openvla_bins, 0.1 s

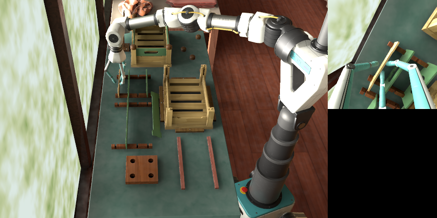R -234 -146 1958, -2 70 71, 100 -1 4, 25, tips 0 -19 200, 16 9 199, -16 10 199. Base. Camera 1328, 2 -71 -71

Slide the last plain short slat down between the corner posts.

128 128 128 128 128 128 37 128 128 128 128 128 128 128 128 128 128 128 128
